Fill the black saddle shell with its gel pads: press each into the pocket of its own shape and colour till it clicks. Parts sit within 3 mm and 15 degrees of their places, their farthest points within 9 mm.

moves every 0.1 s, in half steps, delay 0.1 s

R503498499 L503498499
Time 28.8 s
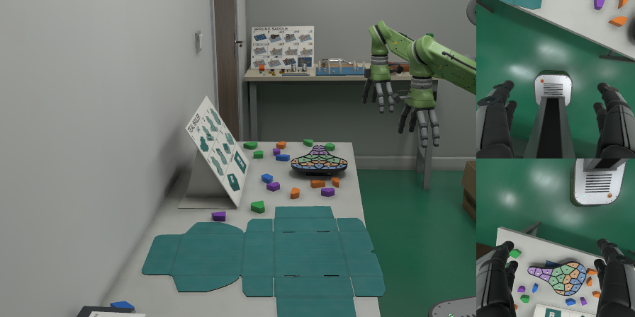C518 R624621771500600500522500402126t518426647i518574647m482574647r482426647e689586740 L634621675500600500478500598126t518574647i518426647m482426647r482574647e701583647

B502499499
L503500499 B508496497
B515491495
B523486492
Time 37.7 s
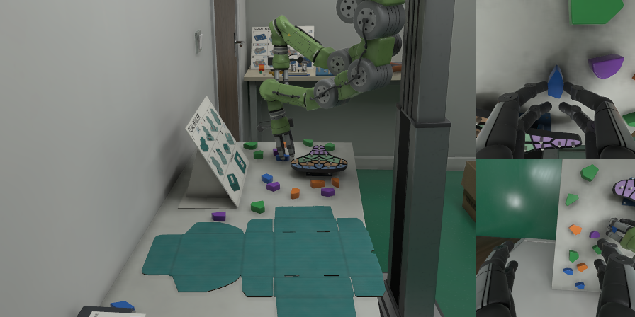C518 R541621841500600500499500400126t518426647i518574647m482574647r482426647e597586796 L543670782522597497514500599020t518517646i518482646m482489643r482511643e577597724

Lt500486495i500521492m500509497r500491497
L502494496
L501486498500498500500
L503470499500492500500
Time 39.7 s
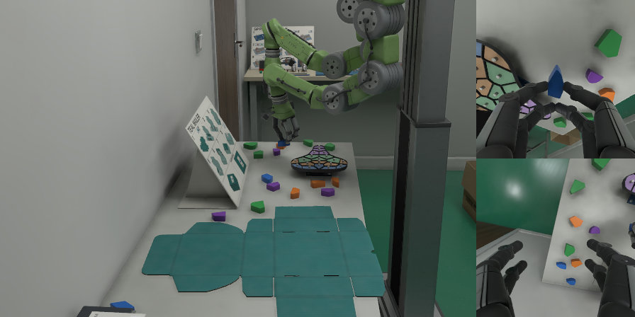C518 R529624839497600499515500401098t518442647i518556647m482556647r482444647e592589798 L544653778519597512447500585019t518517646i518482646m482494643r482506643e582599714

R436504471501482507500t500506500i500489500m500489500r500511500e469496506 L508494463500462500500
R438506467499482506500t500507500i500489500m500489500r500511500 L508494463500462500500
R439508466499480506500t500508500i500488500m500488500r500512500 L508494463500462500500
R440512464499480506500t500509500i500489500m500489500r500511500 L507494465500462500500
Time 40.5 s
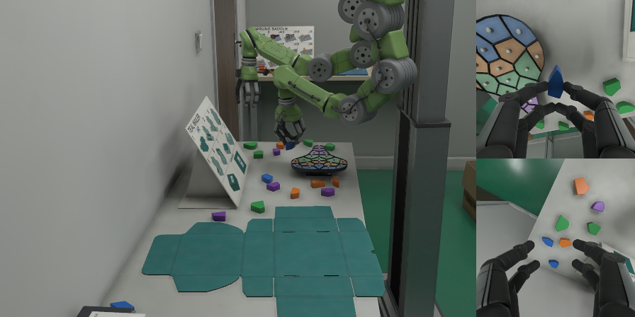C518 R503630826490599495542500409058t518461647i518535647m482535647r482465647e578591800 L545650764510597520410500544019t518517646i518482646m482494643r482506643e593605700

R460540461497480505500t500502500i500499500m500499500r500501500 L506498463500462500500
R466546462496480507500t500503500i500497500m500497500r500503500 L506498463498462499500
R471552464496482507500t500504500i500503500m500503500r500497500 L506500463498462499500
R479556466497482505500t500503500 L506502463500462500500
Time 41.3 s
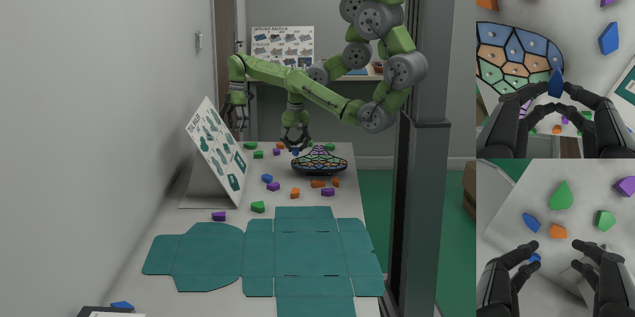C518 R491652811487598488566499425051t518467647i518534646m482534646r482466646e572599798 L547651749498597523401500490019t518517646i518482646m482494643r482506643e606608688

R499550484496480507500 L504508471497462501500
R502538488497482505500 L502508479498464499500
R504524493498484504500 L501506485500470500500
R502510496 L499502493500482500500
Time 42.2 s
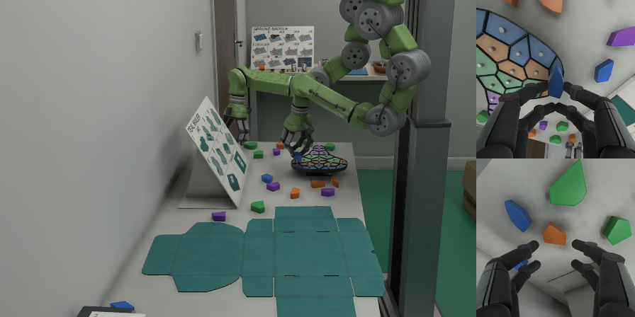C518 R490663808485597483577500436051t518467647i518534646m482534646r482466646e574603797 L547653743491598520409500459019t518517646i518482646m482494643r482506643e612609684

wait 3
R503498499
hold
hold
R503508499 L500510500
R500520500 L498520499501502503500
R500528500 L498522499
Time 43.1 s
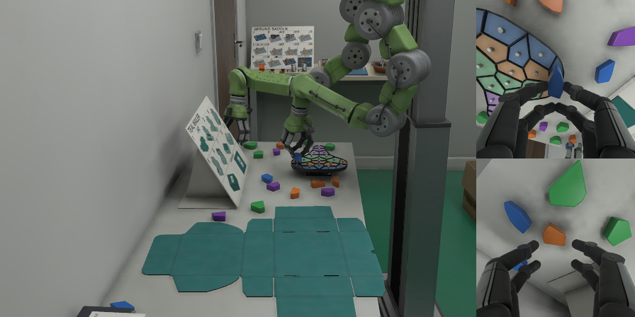C518 R490664808485597483577500436051t518467647i518534646m482534646r482466646e574603797 L547654743491598520409500459019t518517646i518482646m482494643r482506643e612609684

R500528500t500503500i500497500m500497500r500503500 L501518498t500489496i500515495m500506497r500494497
R503520499t500509500i500492500m500492500r500508500 L501516498t500496499i500505499m500502499r500498499
R503510499500500500500t500512500i500488500m500488500r500512500 L501514498500500500500t500501500i500499500m500499500r500501500
Rt500503499i500497499m500497499r500503499 L503508499t500501500m500499500r500501500
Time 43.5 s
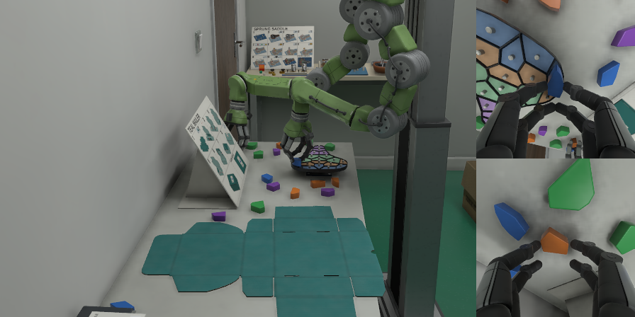C518 R490669808485597483577500436041t518472647i518529647m482529647r482471647e573604797 L546658743490597521408499460020t518518646i518481647m482494643r482506643e613610683

Rt500505498i500490498m500492498r500508498 Lt500502500i500499500m500498500r500502500
Rt500511496i500483495m500487496r500513496 Lt500502500i500498500m500498500r500502500
Rt500514496i500479494m500484495r500516495 L500496500t500503500i500497500m500497500r500503500
Ri500481494 L500480500
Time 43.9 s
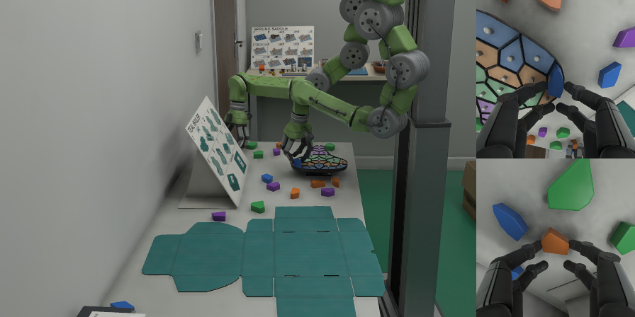C518 R490670808485597482577500436038t518473646i518528646m482517644r482483644e573604797 L547659743490597520408499460025t518520647i518479647m482491643r482509643e613611683

Rt500517495i500478493m500491497r500509497 L501466498t500497500i500503500m500496504r500504504
R503494499m500496499r500504499 L503472499t500495500i500505500
R503486499500502500500 L503488499t500495500m500499503r500501503
R500470500500508500500 L504498497t500495500i500505500m500503501r500497501
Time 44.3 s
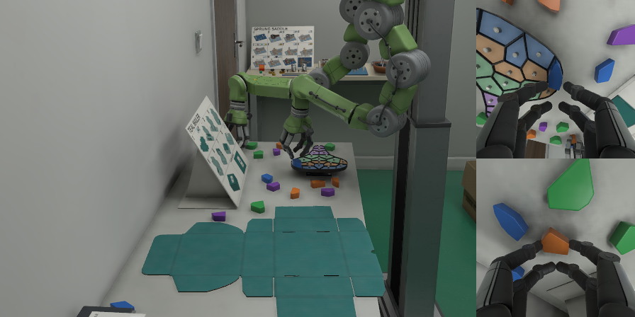C518 R490669808485597483577500436037t518474646i518527646m482507641r482493641e574604797 L546654743490597521408499460021t518518647i518481647m482487646r482513646e612610683

R500456500500516500500 L505500496t500495500i500505500m500505500r500495500
R499446502500528500500 L505502496t500495500i500505500m500505500r500495500
R499446502500536500500 L504504497t500495500i500505500m500506500r500494500
R498454504500540500500 L502508496t500495500i500505500m500505500r500495500
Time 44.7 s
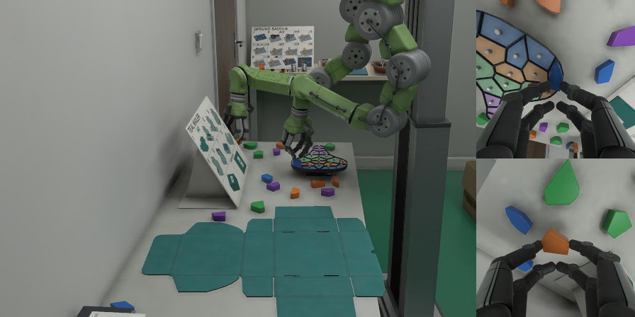C518 R490660808483597485567500425037t518474646i518527646m482508641r482492641e575603797 L547655742490597521408499460009t518512647i518487647m482492647r482508647e612610683

R498464504500540500500 L501514498t500495500i500505500
R499474502500540500500 L502520496t500495500i500505500
R499482502500538500500 L504524497t500496500i500505500
R498490504500540500500 L505528496501500498500
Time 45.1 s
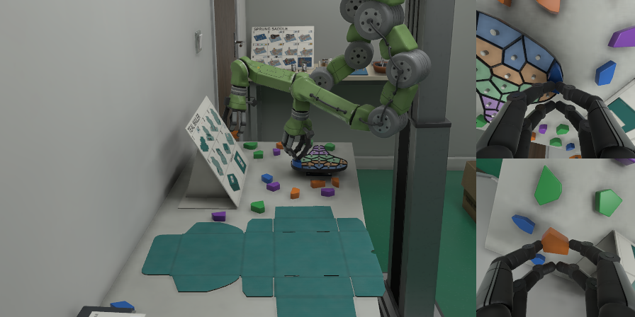C518 R489653809479597491542500409037t518474646i518527646m482508641r482492641e576603796 L547656742490597521408499460000t518505646i518492646m482493648r482507648e613610683

R498498504498538499500 L507532495t500499499i500502499m500507497r500493497
R498500504500524500500 L507532495t500493497i500509496m500514493r500486493
Lt501489495i500517492m500521489r500479489
Lt501488495i500518492m500522488r500478488
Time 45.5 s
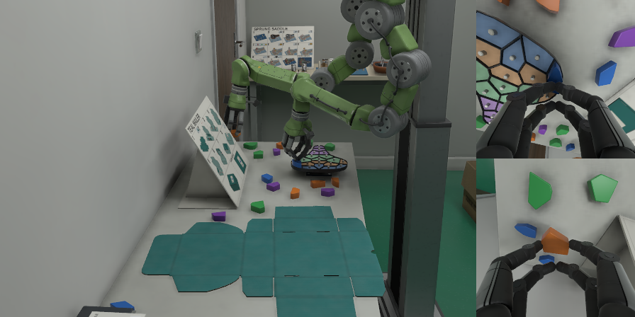C518 R489652810477597495522500402037t518474646i518527646m482508641r482492641e577604795 L546657742490597520408499460000t518505645i518493645m482494647r482506647e613610683

hold
R503498495500502500500 L509524496m500521489r500479489
R516496483500512500500 L509502496t501497498i500509496m500511493r500489493
R532494469500522500500 L506478494t501500500i500504499m500504497r500496497
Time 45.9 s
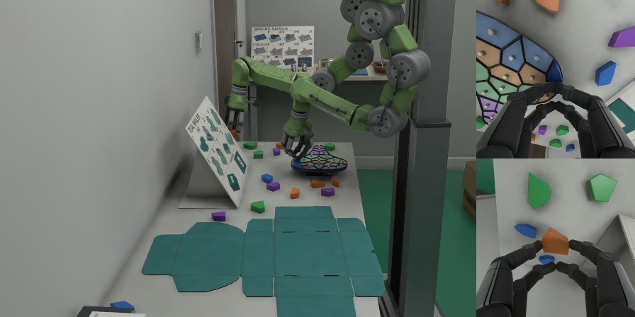C518 R489652810477597495520500402037t518474646i518527646m482508641r482492641e577604795 L546657742490597520408499460000t518504645i518494645m482495647r482505647e613610683

R550492452500530500500 L492468480t501510502i500491502m500491500r500509500
R565490437500536500500 L477466463t500516501i500485501m500484500r500516500
R571492429498538499500 L464472440t500519501i500480502m500480501r500520501
R570494431498538499500 L451474426t500514500m500484500r500516500
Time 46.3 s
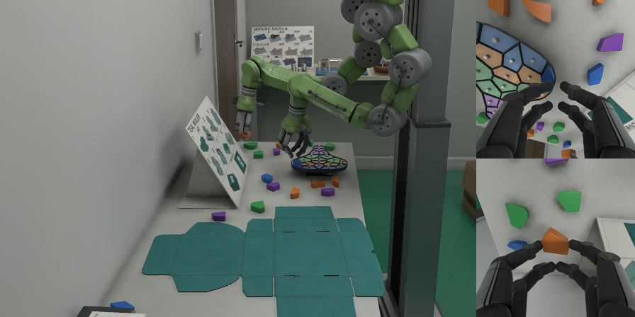C518 R500651799477597501498500400037t518474646i518527646m482508641r482492641e588607791 L543651737491597521408500460017t519517646i518484646m482485646r482515646e613609684

R569496433498538499500 L443478420i500491500
R568498432501536498500 L441480419r500504500
R570498431499536497500 L440484416
R570498431498536499500 L441488415i500499500
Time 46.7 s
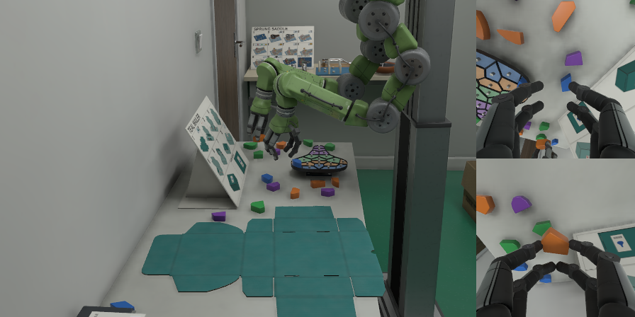C518 R514650785478597507471500404037t518474646i518527646m482508641r482492641e601608788 L532647720491597522408501460039t519527646i518473646m482473646r482527647e610607688

R572500432498538499500 L443490416
R572500432500538500500 L442492417
R572500432500536500500 L442494417
R571502429498536499500 L441498415
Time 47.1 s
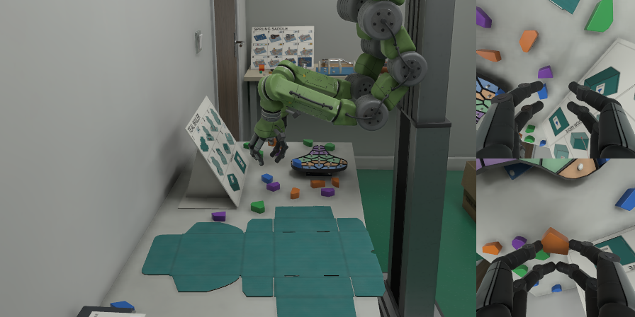C518 R529650771480597513446500416037t518474646i518527646m482508641r482492641e610609790 L519645702491597522408501460039t519528646i518472646m482472646r482528647e600606690

R571504429498538499500 L442500417
R573504430499538497500 L443504420
R573506430499538497500 L454510433
R570510431498536499500 L466512448
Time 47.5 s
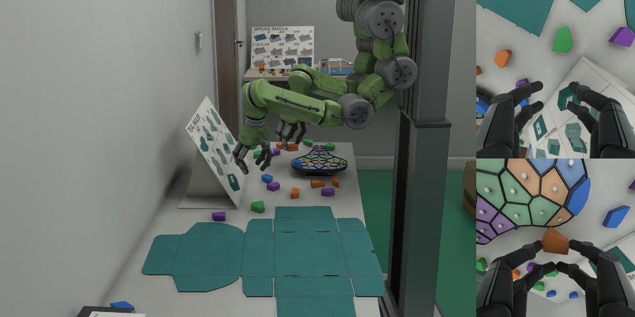C518 R544650757484597518426500433037t518474646i518527646m482508641r482492641e612609793 L507646685491597522408501460039t519528646i518472646m482472646r482528647e588603687

R559512443498534499500 L484508474
R547512457498530499500 L495500493
R527508478499518497500 L502498501
hold
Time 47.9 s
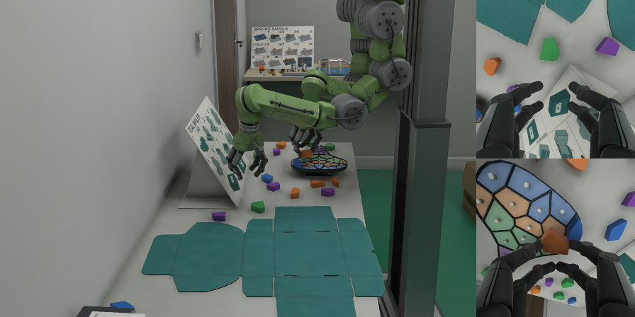C518 R555653746488597521412499452037t518474646i518527646m482508641r482492641e609609793 L504647680491597521408500460039t519528646i518472646m482472646r482528647e583603684

hold
R500500500498500499500
hold
R503498499
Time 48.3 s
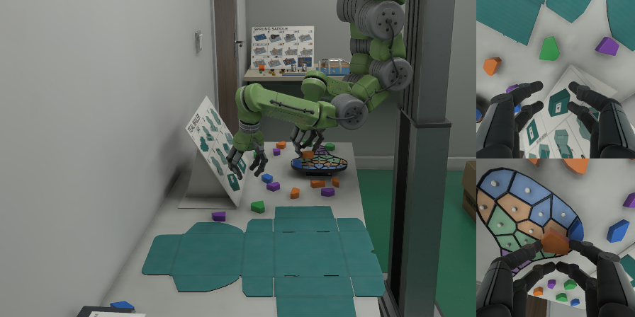C518 R556653746489597520412500453037t518474646i518527646m482508641r482492641e609609792 L504647680491597521408500460039t519528646i518472646m482472646r482528647e583603684

hold
hold
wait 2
R501500503 L501500503
hold
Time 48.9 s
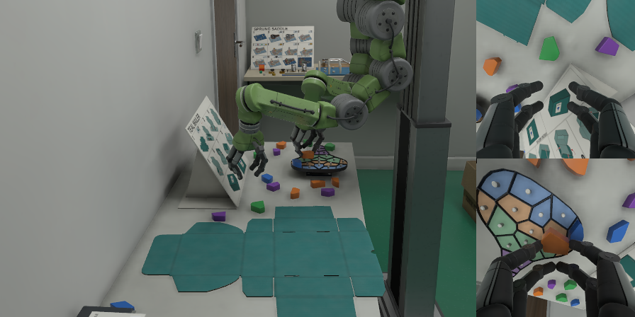C518 R556653746489597520412500453037t518474646i518527646m482508641r482492641e609609792 L504647680491597521408500460039t519528646i518472646m482472646r482528647e583603684

hold
hold
R506508501501500514500 L506496497494490499500t500505500i500495500m500495500r500505500
R509516500503500529500 L510494489488482498500
R511518501504498536500 L517494480482476495500
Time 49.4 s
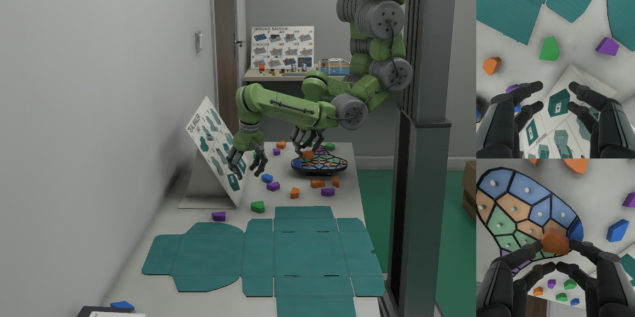C518 R556654746486597521412497453037t518474646i518527646m482508641r482492641e610610793 L504647680491598519409500458041t519529647i518472646m482471646r482528647e583603685

R511514501503496533500t500512497i500483495 L525500470480474494500t500502500
R509512500502498522500t500504499i500494499 L527514462480472496500i500499500r500501500
R504510500t500499500i500501500m500501500r500499500 L526528459480472496500
Rt500499500m500502500r500498500 L523542465480472496500
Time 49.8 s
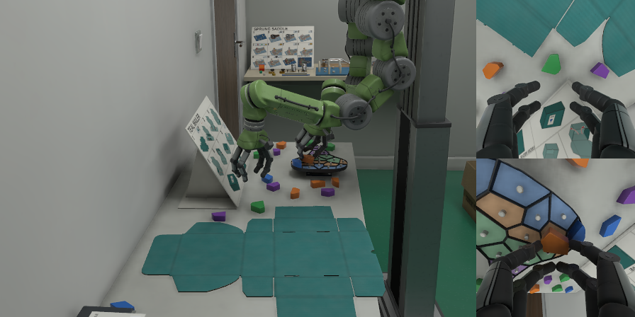C518 R557657746465591522415479451038t518473647i518528646m482508641r482492641e611613800 L508648674491600505419496442049t519533647i518468646m482468646r482532647e587604686

Rt500499500i500502500m500503500r500497500 L518548474480468494500
Rt500498500i500502500 L509532487489450499500
R499498502499500497500t500495500i500506500m500509502r500491502 L504510497498430504500
R497488501499500488500t500494499i500508500m500516504r500484504 L502500501503410508500
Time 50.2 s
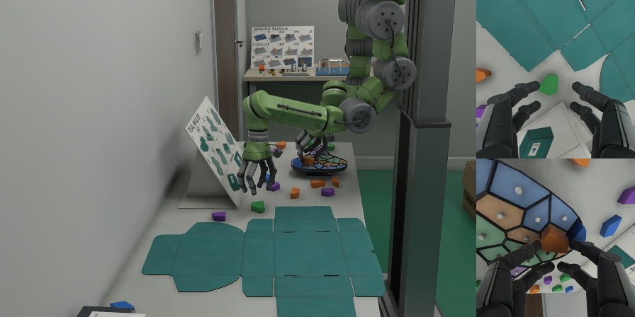C518 R557657746465591523415479452042t518471647i518529646m482510641r482490641e611613801 L512656667495599491437490423049t519533647i518467646m482468646r482533647e589607687

R495478502499500477500t500503500i500499501m500507506r500493506 L502498501506394510500
R491482500498500470500t500512500i500489500m500497504r500503504e490484463 L502500501505388512500
R491492500498500470500t500511500i500488500e486484463 L500498500505386512500
R496498500500500479500t500512500i500488500m500495500r500505500e490490477 L502498501506388510500
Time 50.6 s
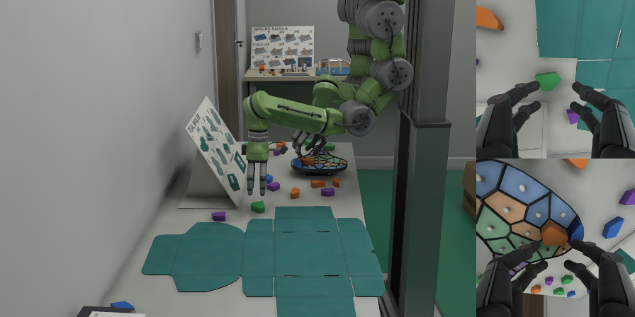C518 R556655746478595522413491452042t518472647i518530647m482520646r482480646e611611796 L512656667495599491504491400049t519533647i518467646m482468646r482533647e589609687

Rt500511500i500488500m500496500r500504500 L502498501506388510500
R502500501499500497500t500503499i500496499m500495498r500505498 L502498501505386512500
Rt500507497i500489496m500486495r500514495 L502498501505388512500
R503502499498500499500t500503500i500496500m500499500r500501500 L503500499504400509500
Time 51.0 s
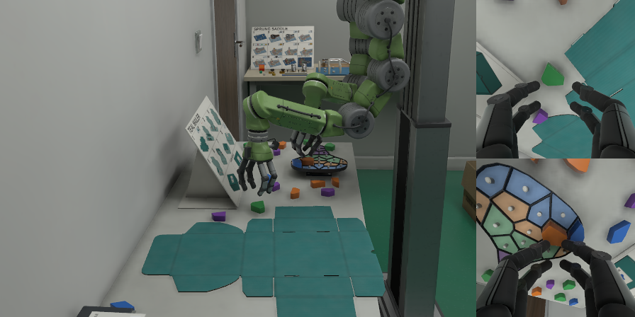C518 R555655746488597521412499452015t518485646i518516647m482513646r482487646e609610793 L512656667495599490576497435049t519533647i518467646m482468646r482533647e589611687

R503502499t500504499i500495499m500498499r500502499 L503502499503414508500
R503502499498500499500t500507498i500490497m500492497r500508497 L503518499495438504500
R502502501t500499501i500501501m500502501r500498501 L505532496487460500500
R502508501t500502500i500496499m500497499r500503499 L506532497481472497500
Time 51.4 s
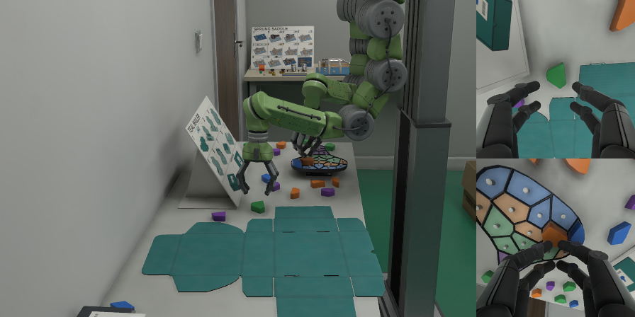C518 R556655746488597520412500452004t518490645i518509644m482507644r482493644e609610793 L512658667496599488599503490049t519533647i518467646m482468646r482533647e588613687

R502514501t500496502i500505503m500506502r500494502 L504522500484478496500
R503520504 L502510501489488499500
R503524506t500497502i500504502
R504528509i500505502 L500500500500500500500
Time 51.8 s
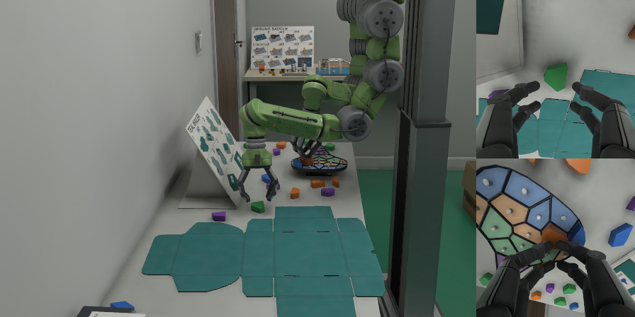C518 R555657745488597519413499452002t518490645i518508645m482510646r482490646e609611793 L512663666501597477600500506049t519533647i518467646m482468646r482533647e588613688

R504530509t500496503i500506503 L500500500
R503530508i500506503
Rt501494504i500506503
Ri500507504
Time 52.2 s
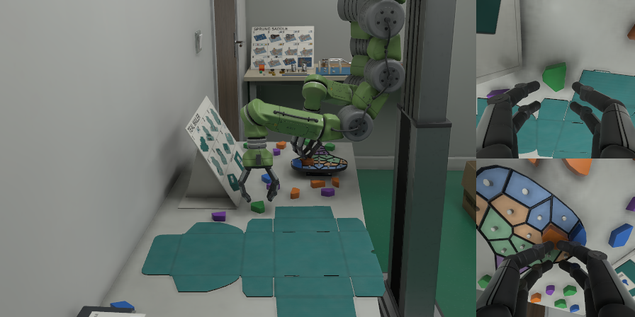C518 R556657746488598517413498452002t518491644i518509644m482512646r482488646e610611793 L513663666501597477600500506049t519533647i518467646m482468646r482533647e588613688

Rt501493505i500508504
Rt501492505
Rt501491506i500509505
Ri500509505 L496500498
Rt501489506i500510505 L495502497
Ri500511505
Rt501488506
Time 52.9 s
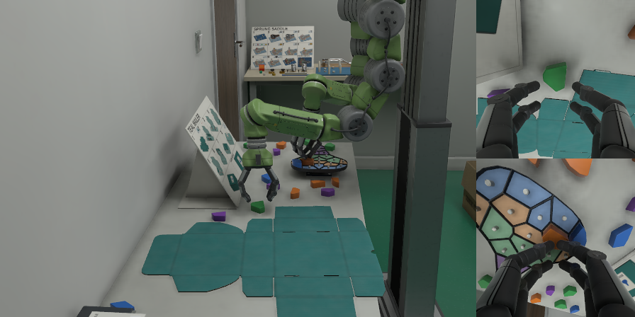C518 R556657746489598517413498451002t518491645i518509645m482512646r482488646e610611793 L513663666501597477600500506049t519533647i518467646m482468646r482533647e587613688

Rt502487506i500512505
Rt502486506i500513505
R503518508t502480505i500519504m500505500r500495500 L496506500
R503492508t502472504i500527503m500511500r500489500 L492516498
R496478516506498501500t501463503i500535502m500515501r500485501 L492524498
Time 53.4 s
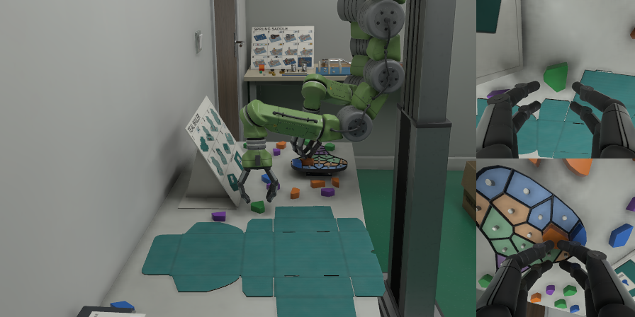C518 R556656746489598518413499451009t519488646i518513647m482515646r482485646e610611793 L512664666501597477600500506049t519533647i518467646m482468646r482533647e587614688

R481482531504490502500t500470498i500529498m500518500r500482500 L498528499
R464490551502482501500t499494497i500509498m500515500r500485500 L504522502t500495500i500505500m500505500r500494500
R449496570502480501500t499506498i500497499 L505514503t500489500i500511500m500511500r500489500
R440498579501478503500t499509499i500492499 L504506502t500488500i500511500m500511500r500489500
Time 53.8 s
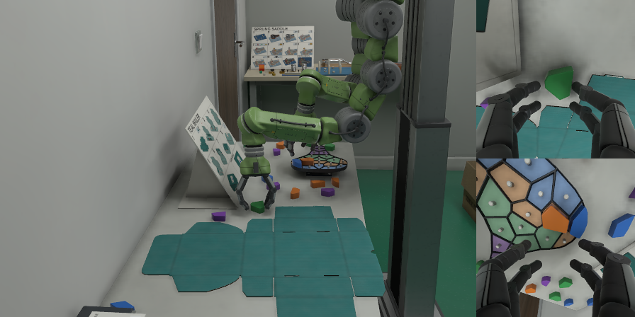C518 R550653754488598518417500444071t519456647i518543647m482533647r482467647e612610794 L511669666502597477600500506045t519531647i518470646m482470646r482530647e587614688

R432500582501478503500t499505500 Lt500497499i500506499m500505499r500494499
R428500580502478501500 Lt500493497i500513496m500509497r500491496
R426502576502478501500t500501500 Lt500488495i500520493m500514494r500485494
R425502573502478501500 Lt500486496m500514495
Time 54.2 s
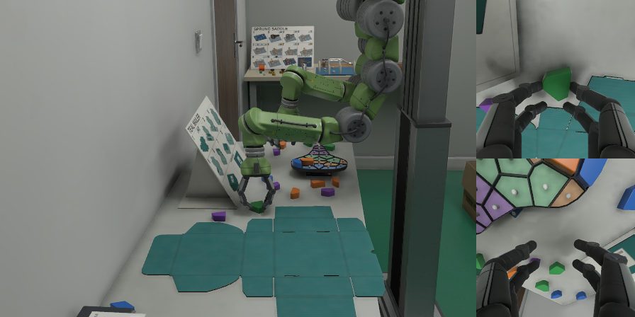C518 R536654771485598516427500432057t518463647i518537646m482536646r482464646e614610792 L511670666501597478600500506037t519527646i518474646m482481645r482519644e587614688

R425502573501478503500 Lt500484496i500521494m500511497r500489497
R424504571501478503500 L502496501m500505499r500495499
R422506570501476503500 L502492501
R421504569502476501500 L500480500500504500500i500522493
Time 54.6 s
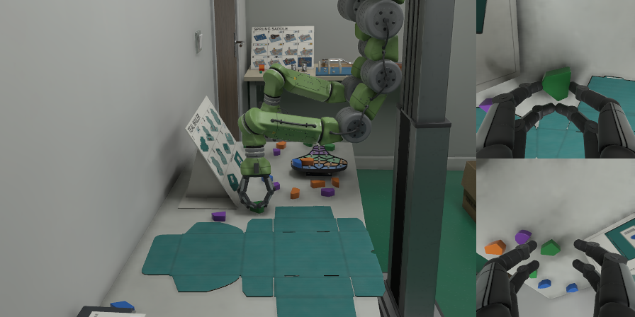C518 R520655785482598513439500421057t518464647i518537646m482536646r482464646e606611788 L511670666501597478600500506036t519526646i518473647m482493641r482507641e587614688

R417504567502478501500 L500464500500512500500
R416506564502478501500 L500452500500522500500
R415506562501478503500 L499446502500532500500
R415508559501478503500 L497448501500538500500
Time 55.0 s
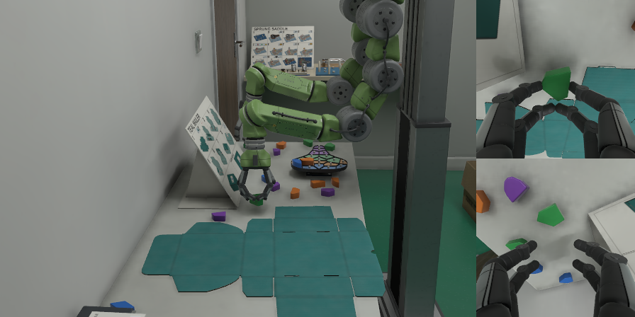C518 R502656799481598511453500412057t518464647i518537646m482536646r482464646e592611789 L511662666499597478600500495036t519526647i518473647m482493641r482507641e588613688

R412508555501478503500 L497460501498540499500
R409510549499478502500 L497476501498532499500
R405510543499476502500 L500490500
R403512535502476501500 L500496500
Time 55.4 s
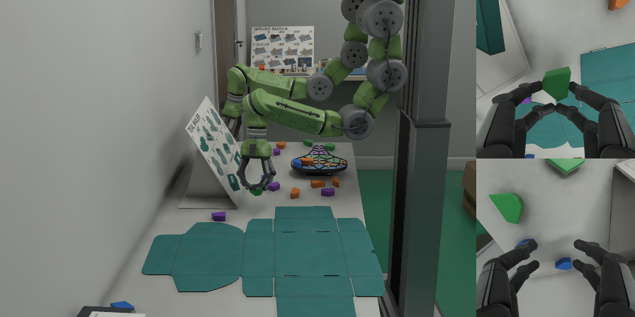C518 R483659810479598507467500406057t518464647i518537646m482536646r482464646e575607793 L510655666493597478595500470036t519526647i518473647m482493641r482507641e589612688

R401514525502478501500
R409514509501480503500
R425512497501480503500
R454508489501484503500
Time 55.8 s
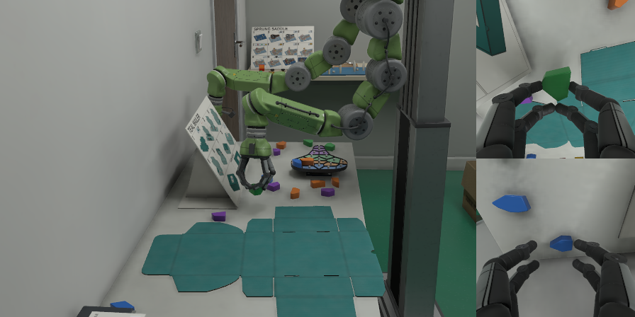C518 R464662814478598504482500402057t518464647i518537646m482536646r482464646e555598798 L510655666493597478595500470036t519526647i518473647m482493641r482507641e589612688

R480500491
hold
hold
hold
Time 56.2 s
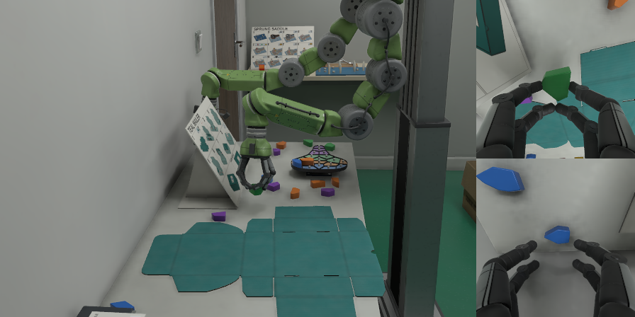C518 R459663813477597503488500401057t518464647i518537646m482536646r482464646e549594798 L510654666493597478596500470036t519526647i518473647m482493641r482507641e589612688

hold
hold
hold
L504498500
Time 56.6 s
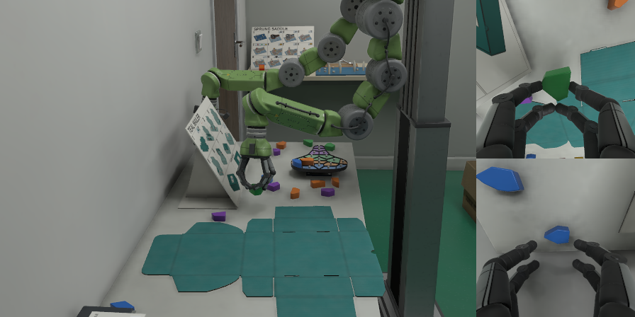C518 R459663813477597503488500401057t518464647i518537646m482536646r482464646e550594798 L510655666493597478596500470036t519526647i518473647m482493641r482507641e589612688

R504498497
L504498500
hold
hold
hold
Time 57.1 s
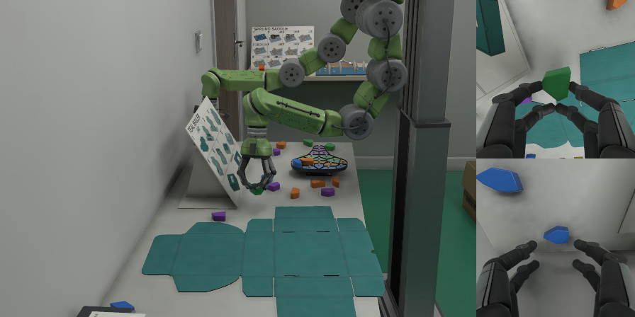C518 R459663813477597503488500401057t518464647i518537646m482536646r482464646e550594798 L510654666493597478596500470036t519526647i518473647m482493641r482507641e589612688

R503508499498498499500 L503500499499534493500
R501520498 L503498499497568485500
R501526498 L503498499492592480500
R503526499t500503500i500497500m500497500r500503500 L500498500492604477500
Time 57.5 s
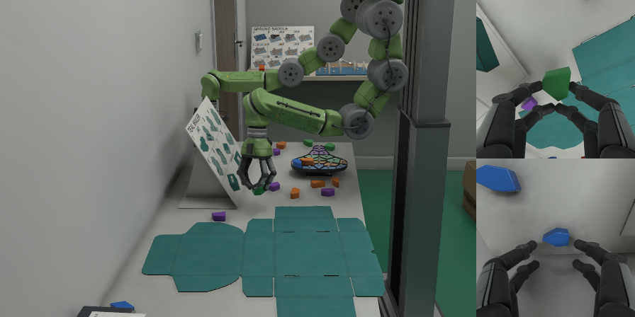C518 R459666813478597502488500401057t518464647i518537646m482536646r482464646e549594798 L510654666493597478582493443036t519526647i518473647m482493641r482507641e589612688

R503520499t500508500i500492500m500492500r500508500 L502500501492608476500
R503510499t500512500i500488500m500488500r500512500 L503498499492610476500
Rt500502500i500498500m500498500r500502500 L503498499492610476500
Rt500505498i500492498m500492498r500508498 L503500499492610476500
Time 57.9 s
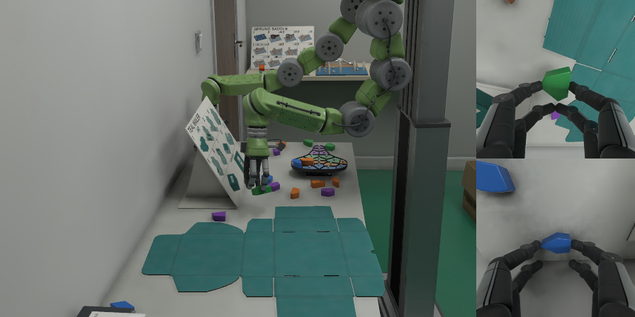C518 R459670813478597502488500401043t518471647i518531647m482528647r482472647e548594798 L510654666493597478515479403036t519526647i518473647m482493641r482507641e590610688

Rt500510497i500484496m500487496r500513496 L502498501493600478500
Rt500514496i500480494m500482494r500518494 L503498504494584481500
Rm500487496r500513496 L512494520499558488500
Rt500516496i500478494m500491497r500509497e497500501 L523490542505536496500e527490505
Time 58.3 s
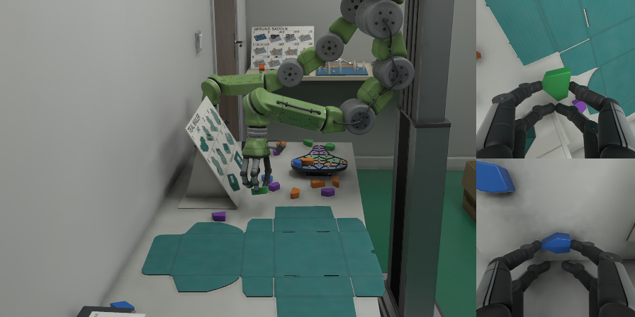C518 R459670813478597502488500401042t518471646i518529646m482514642r482486642e548594798 L510654667493597479450478416036t519526647i518473647m482493641r482507641e590608688

R502492501r500505500 L539488568510528498500
R502484501m500497500 L547486586512528499500
R503470499r500501500 L551486592512528499500
R503458499 L550486594512528499500
